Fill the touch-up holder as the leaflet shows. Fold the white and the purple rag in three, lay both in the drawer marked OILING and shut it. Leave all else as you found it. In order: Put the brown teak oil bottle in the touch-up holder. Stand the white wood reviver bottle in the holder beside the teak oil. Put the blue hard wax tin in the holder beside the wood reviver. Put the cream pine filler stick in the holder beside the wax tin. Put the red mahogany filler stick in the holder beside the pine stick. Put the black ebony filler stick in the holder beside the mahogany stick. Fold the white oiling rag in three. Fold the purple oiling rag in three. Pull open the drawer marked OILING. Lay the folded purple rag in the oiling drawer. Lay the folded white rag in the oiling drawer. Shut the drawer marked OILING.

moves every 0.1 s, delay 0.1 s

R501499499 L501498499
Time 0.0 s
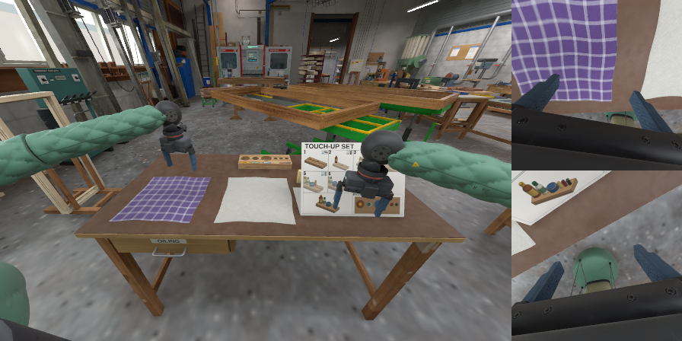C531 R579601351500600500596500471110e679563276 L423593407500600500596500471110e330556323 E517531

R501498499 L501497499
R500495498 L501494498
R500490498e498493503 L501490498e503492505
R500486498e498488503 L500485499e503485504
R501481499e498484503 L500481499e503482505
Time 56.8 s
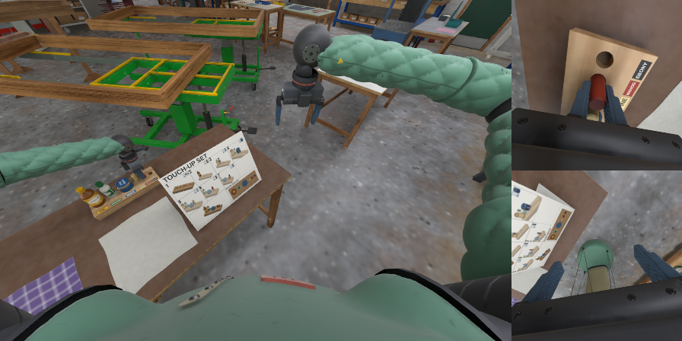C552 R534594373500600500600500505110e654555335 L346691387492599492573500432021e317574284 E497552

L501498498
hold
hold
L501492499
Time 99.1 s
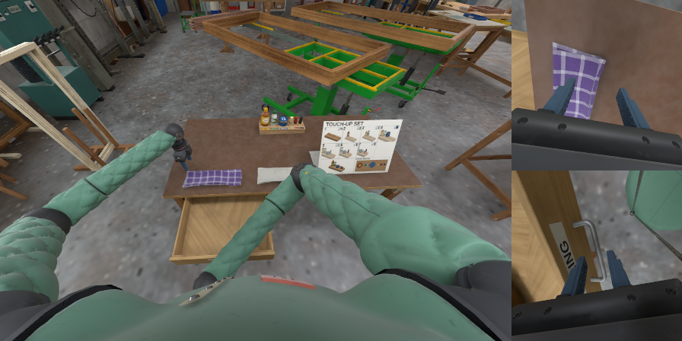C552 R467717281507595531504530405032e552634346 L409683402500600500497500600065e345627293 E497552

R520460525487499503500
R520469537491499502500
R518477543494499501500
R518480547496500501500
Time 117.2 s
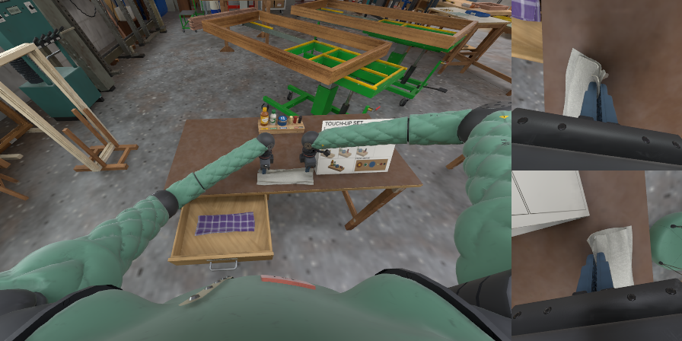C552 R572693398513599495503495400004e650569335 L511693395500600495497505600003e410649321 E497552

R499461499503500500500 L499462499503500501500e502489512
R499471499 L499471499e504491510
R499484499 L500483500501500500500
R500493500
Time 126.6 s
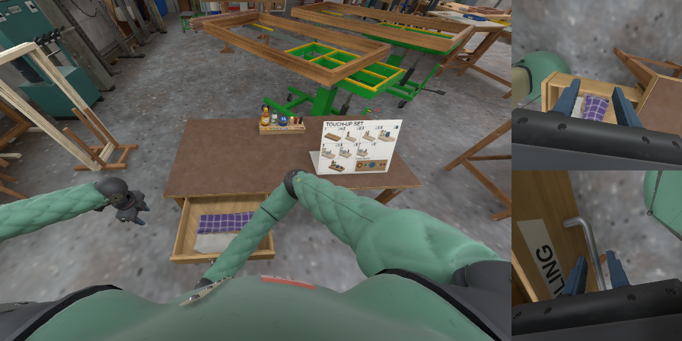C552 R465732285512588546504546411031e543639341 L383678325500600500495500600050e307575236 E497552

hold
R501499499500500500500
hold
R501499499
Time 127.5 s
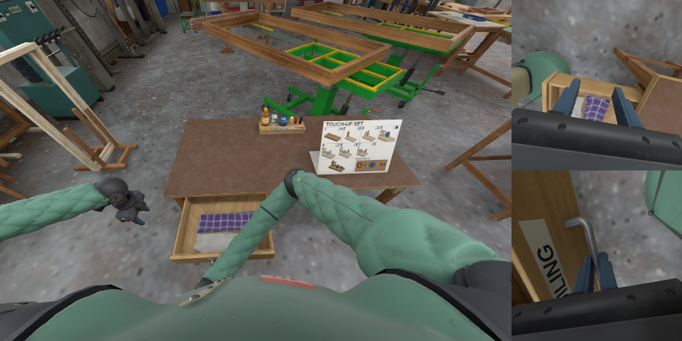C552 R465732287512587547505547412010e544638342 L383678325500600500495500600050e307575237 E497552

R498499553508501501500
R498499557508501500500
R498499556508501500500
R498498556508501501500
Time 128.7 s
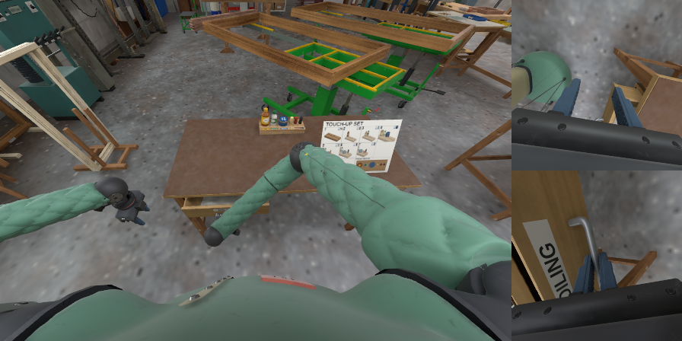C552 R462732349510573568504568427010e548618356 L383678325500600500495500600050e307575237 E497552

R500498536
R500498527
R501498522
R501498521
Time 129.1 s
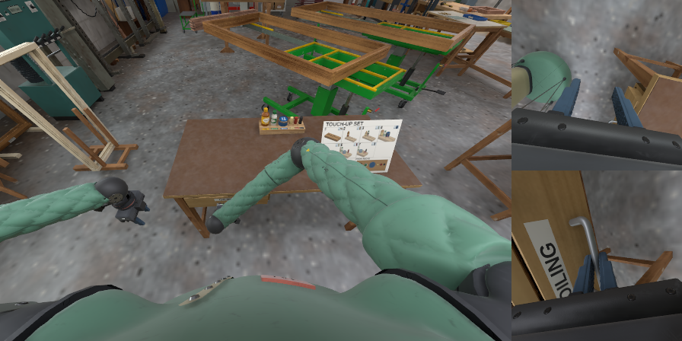C552 R461731362510570571504571430010e549615358 L383678325500600500495500600050e307574236 E497552

R501498516
R501498510
R501497510502501500500
hold
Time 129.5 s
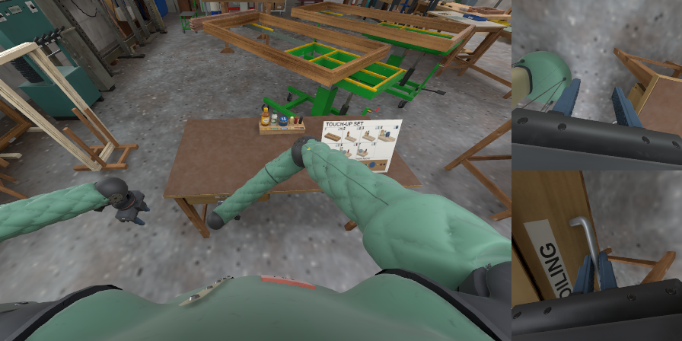C552 R461731367510570571504571429010e549614358 L383678325500600500495500600050e307574237 E497552

hold
R501497506
R502497502502501500522
Re494500499
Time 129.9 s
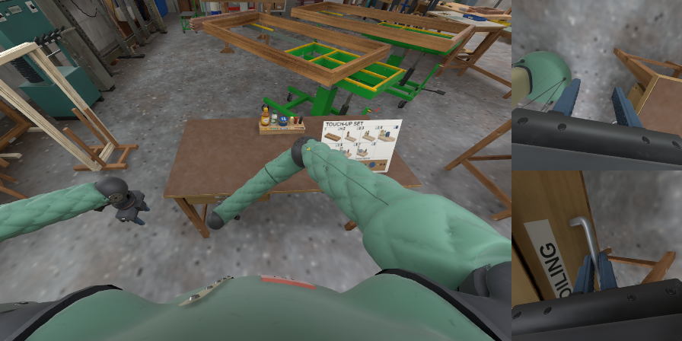C552 R461732367510570571504571429010e549614358 L383678325500600500495500600050e307575237 E497552

hold
R501498499
R501500500500500500500
hold
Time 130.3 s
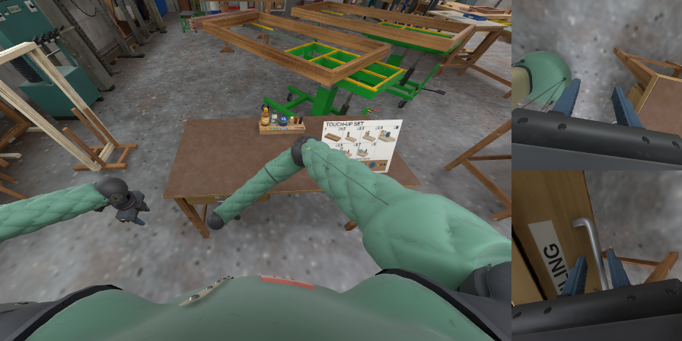C552 R462731367510569572504572430032e549614358 L383679324500600500495500600050e307574236 E497552

hold
hold
hold
R500493493
R499486485
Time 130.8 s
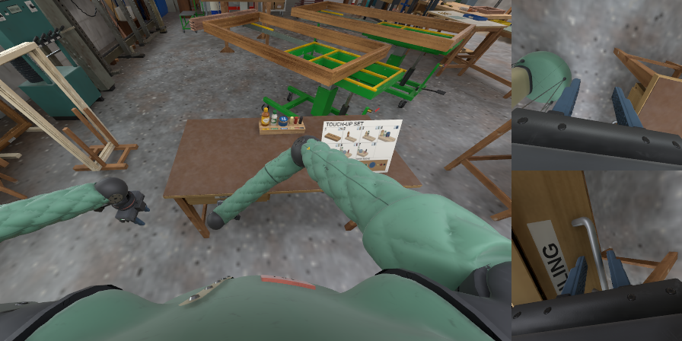C552 R461731367510569571504571430032e549614358 L383678324500600500495500600050e307574236 E497552

R498480478
R496477475 L501498499
R494473471
R491470468
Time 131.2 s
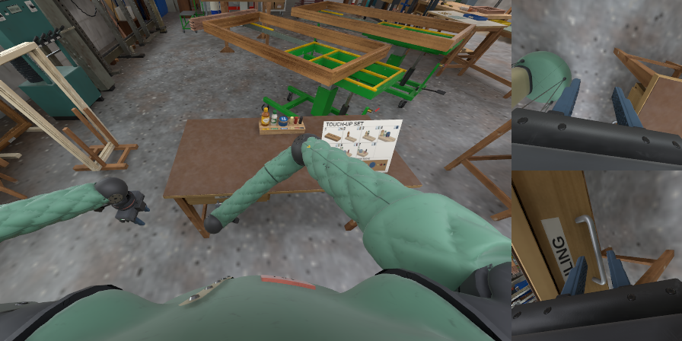C552 R460724359510569571504571430032e549612359 L383678324500600500495500600050e307574236 E497552

R488468467
R485465466
R484465467
R485467467e471486501
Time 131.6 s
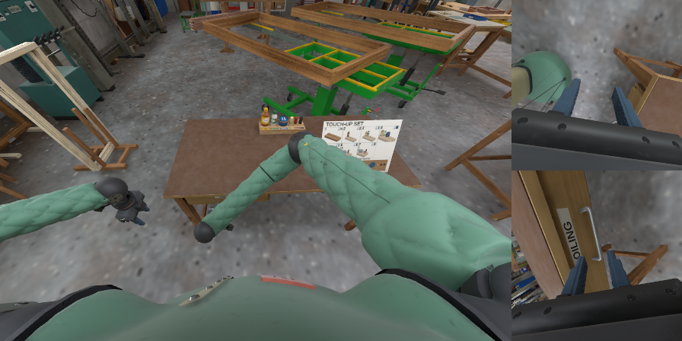C552 R456713347510569571504571430032e544610359 L383678324500600500495500600050e307574236 E497552

R488473473e467478503
R491480481e473481502
R497490490
hold
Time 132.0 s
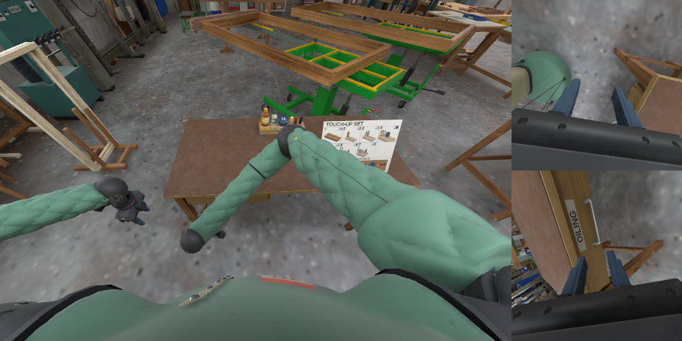C552 R450701335510569572504572430032e534603360 L383678325500600500495500600050e308574236 E497552

hold
hold
hold
hold
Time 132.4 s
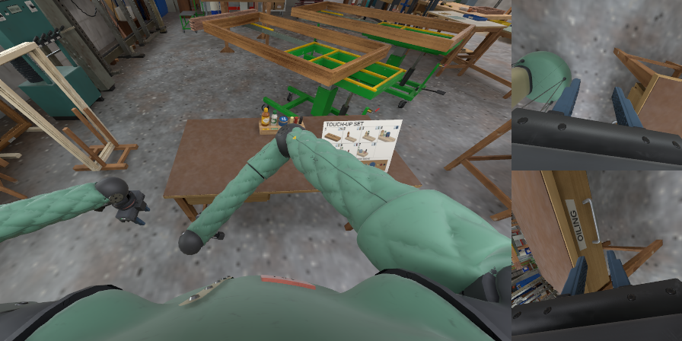C552 R450700334510569571504571430032e534603360 L383678325500600500495500600050e308575236 E497552

hold
hold
hold
hold
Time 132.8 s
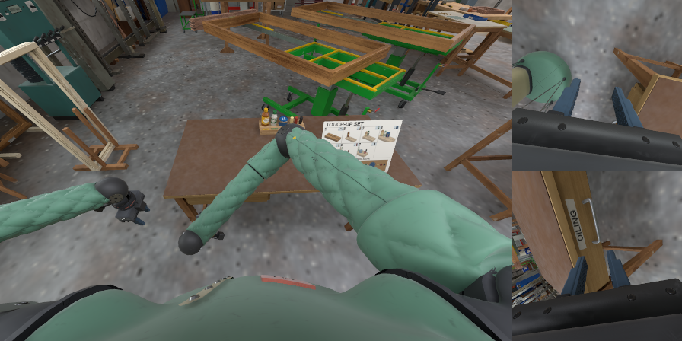C552 R450700334510569571504571430032e534603360 L383679325500600500495500600050e308574236 E497552

hold
hold
hold
hold
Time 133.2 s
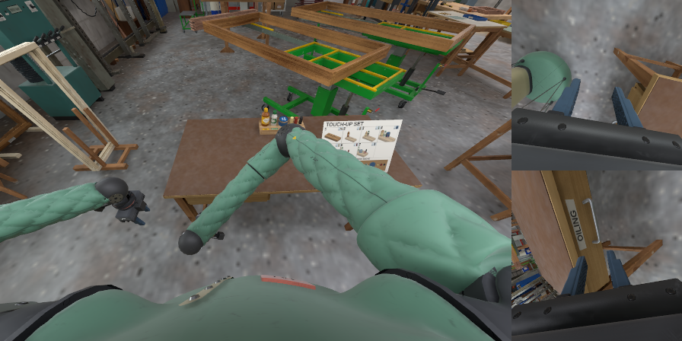C552 R450700334510569571504571430032e534603360 L383678325500600500495500600050e308574236 E497552

hold
hold
hold
hold
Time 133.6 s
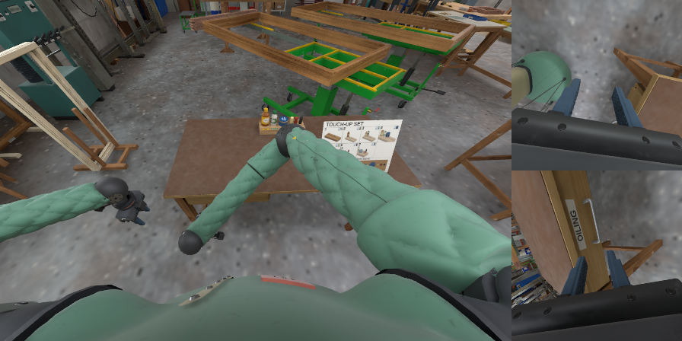C552 R450700334510569571504571430032e534603360 L383678325500600500495500600050e308574236 E497552

done
